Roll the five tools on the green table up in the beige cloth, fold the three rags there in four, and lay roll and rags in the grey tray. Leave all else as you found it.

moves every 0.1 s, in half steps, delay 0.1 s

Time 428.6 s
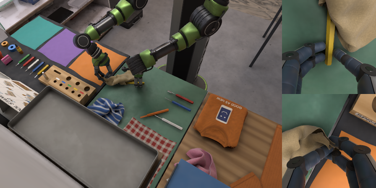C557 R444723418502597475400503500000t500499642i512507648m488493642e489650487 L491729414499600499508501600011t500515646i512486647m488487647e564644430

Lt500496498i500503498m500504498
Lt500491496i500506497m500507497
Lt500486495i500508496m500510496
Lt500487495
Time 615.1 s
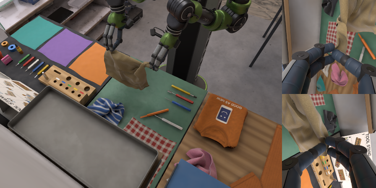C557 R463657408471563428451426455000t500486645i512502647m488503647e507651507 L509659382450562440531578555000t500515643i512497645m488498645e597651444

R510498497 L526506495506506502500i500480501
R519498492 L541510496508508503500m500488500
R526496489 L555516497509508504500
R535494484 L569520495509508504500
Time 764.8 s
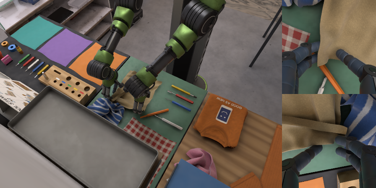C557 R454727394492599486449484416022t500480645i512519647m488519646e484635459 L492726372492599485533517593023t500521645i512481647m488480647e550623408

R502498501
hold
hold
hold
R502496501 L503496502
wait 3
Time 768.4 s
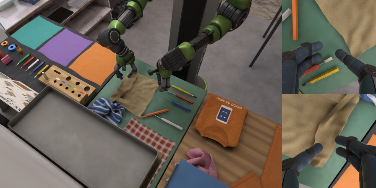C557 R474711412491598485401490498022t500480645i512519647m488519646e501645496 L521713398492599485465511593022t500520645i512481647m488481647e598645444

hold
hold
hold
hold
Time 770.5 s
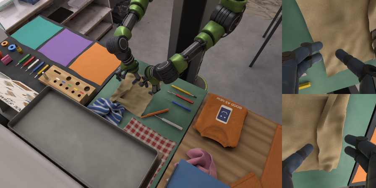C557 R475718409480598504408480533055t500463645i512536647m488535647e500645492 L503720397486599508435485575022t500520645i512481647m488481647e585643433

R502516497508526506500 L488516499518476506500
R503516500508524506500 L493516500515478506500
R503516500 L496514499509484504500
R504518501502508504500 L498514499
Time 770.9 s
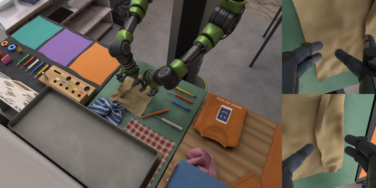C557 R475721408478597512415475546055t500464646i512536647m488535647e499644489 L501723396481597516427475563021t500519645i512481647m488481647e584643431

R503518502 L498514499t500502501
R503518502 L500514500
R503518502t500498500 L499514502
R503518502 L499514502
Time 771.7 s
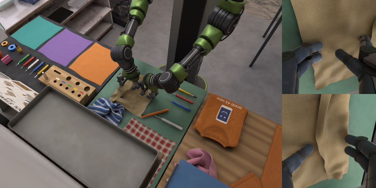C557 R475727408477597513416474548055t500464645i512536647m488535647e499644488 L501728396480597516426474562021t500520646i512481647m488482647e582642430

Rt500497500 Lt500502500m500499500
hold
hold
R508504509t500496501 L507502508m500498501
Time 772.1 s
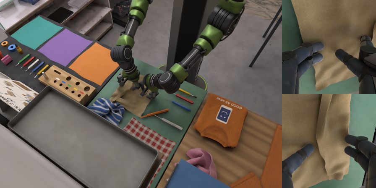C557 R475727408478597513416474548054t500464645i512536647m488535647e499644488 L501729396480597516426474562021t500520645i512482646m488482646e582642429

R518504513 L514502511i500498501
R525504519 L522502517501500498500
R529504522502498501500t500495501 L527502518i500497501m500497501
R529506522 L527502518
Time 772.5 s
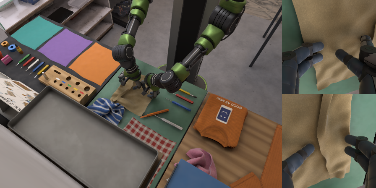C557 R478727410478597513416474548054t500465645i512536647m488535647e500645491 L504729398480597517426474562021t500520645i512482646m488482646e585643432

R528506519t500494501 L525502517
R528506519 L525502517i500496501m500496501
R529506522 L525502517
R529506522t500493500 L527502518
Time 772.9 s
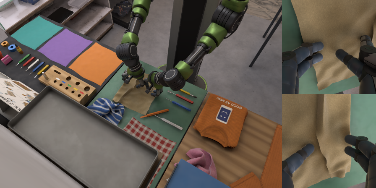C557 R483727412478597513416474548054t500464645i512536647m488535647e501645494 L508728401480597517426474562022t500521645i512482646m488482646e589644435

R527506521 L525502517
R520506517 L518504513t500501500
hold
Rt500493501 Lm500497502
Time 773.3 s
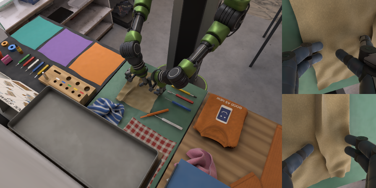C557 R486727414478597513416474548055t500463645i512536647m488535647e501645496 L511728403480597517426474562022t500520645i512481646m488481646e591644438

Lt500501500i500496501
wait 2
R503504502 Lm500496501
R502502501 Li500497501
R500500503 L502504501
R499500502
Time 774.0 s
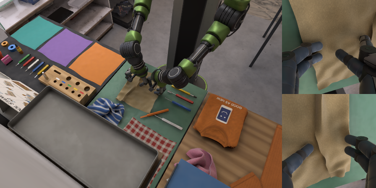C557 R485727414478597513416474548056t500462646i512536647m488535647e501645496 L511728403480597517426474562022t500521645i512481646m488481647e591644438

R498500503
R495502504
R492502507 Lt500500501
R488502509t500497501 Lt500499501m500496502
R484502511 Lt500499500
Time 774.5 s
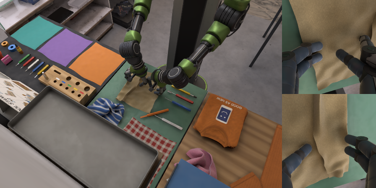C557 R485727414478597513416474547060t500459646i512536647m488535647e501645496 L511728403480597517426474562023t500521646i512481646m488481647e591644438

R482504514t500501500
R481504515t500502500
R478504516t500504500
R474504518t500506500 Lm500495501
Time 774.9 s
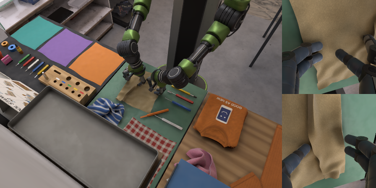C557 R482727416478597513416475547062t500457646i512536647m488535647e502645497 L511728402480597517426474561021t500520646i512481646m488482647e591644438

R473504519t500507500 Li500497502
R481504515t500507499 Lm500494501
Rt500507499
hold
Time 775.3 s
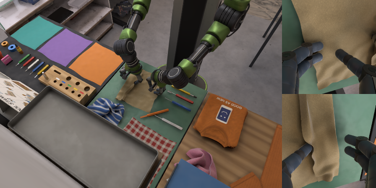C557 R478727418478597513416475547058t500460646i512536647m488535647e502645498 L511728402480597517426474562021t500520645i512482647m488481647e591644438

Rt500506500
R499502504
R496502505t500506500 Li500495501
R492500507502500504500
R486498509504500505500 Li500494501
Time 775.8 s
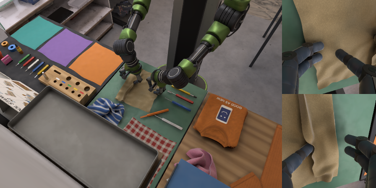C557 R478727418478597513416474547057t500462646i512536647m488535647e502645498 L511728402480597517426474562021t500520645i512483647m488481646e591644438

R482498511504500508500t500506499 Lm500494502
R480496513504498508500 Li500494501
R479496514504498508500 Li500494501
R478496513504498508500
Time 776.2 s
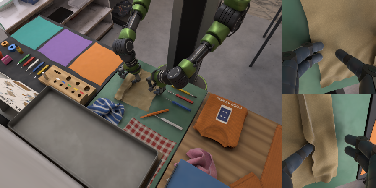C557 R475727419475596515417471547056t500462645i512536647m488535647e502645498 L510728402480597517426474562021t500520645i512482646m488481646e591644438

R476496515504500508500t500506500 Li500494502
R478498513504500508500t500502500
R480498513t500497501
R478498513t500496500 Lm500496501
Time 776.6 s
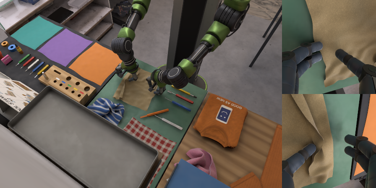C557 R471726422470594517418466546051t500467645i512536647m488535647e502645499 L510728403480597517426474562023t500520645i512480647m488480647e591644438

R478498513t500496500
R476500515
R476500515
R476500515
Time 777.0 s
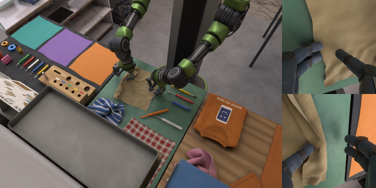C557 R467726424470594517418465546055t500463645i512536647m488535647e502645499 L511728402480597517426474562022t500520645i512481647m488480647e591644438

R484498511 Lm500497501
hold
Li500495501
Lm500497500
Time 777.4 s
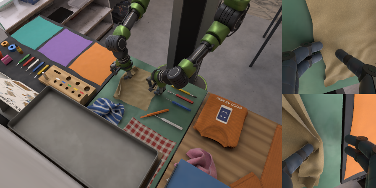C557 R464726426470594517418465546056t500463645i512536647m488535647e503645499 L511728402480597517426474562022t500520645i512481647m488480647e591644438

Li500496501
hold
Lm500498501
R500500500 Li500496502
Lm500499501
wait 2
R494500505
R486500509 Lm500499501
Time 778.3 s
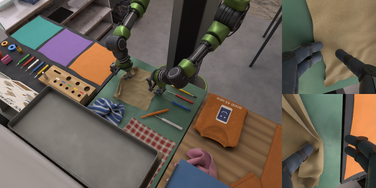C557 R464726426470594517418465546056t500463645i512536647m488535647e502645499 L511728402480597517426474562022t500520645i512481647m488480647e591644438

R479500514
R476498515 Lm500500501
R476498515
R478498513 Lm500499500
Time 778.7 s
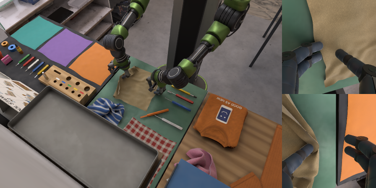C557 R460726428470594517418465546056t500463645i512536647m488535647e503645499 L511728402480597517426474562022t500520645i512481647m488481647e591644438

R478500513 Lm500499500
R478500513
R476500515
R479500514 Li500495502m500500499
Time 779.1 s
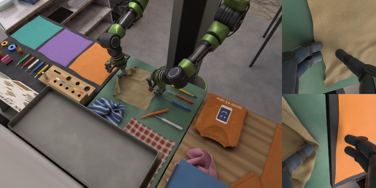C557 R456726430470594517418465546056t500463645i512536647m488535647e503645499 L511728402480597516426474562022t500520645i512481647m488481647e591644438

R479500514 Lm500500499
R479500514
R484500511
Rt500501501 Lm500500501
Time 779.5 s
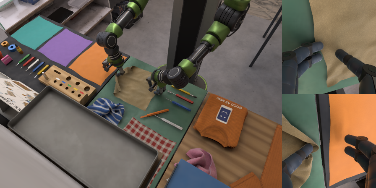C557 R452726432470594517418466546057t500462645i512536647m488535647e502645499 L511728402480597516426474562021t500520645i512482647m488481646e591644438

hold
R499500502t500502501 Li500493502
Rt500503500
hold
hold
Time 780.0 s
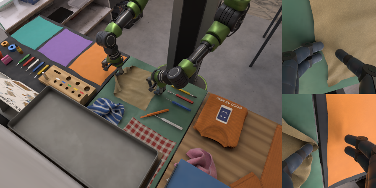C557 R452726432470594517418466546056t500463646i512536647m488535647e502645499 L511728402480597517426474562021t500520645i512482647m488481647e591644438

Li500492501
hold
hold
Li500493502
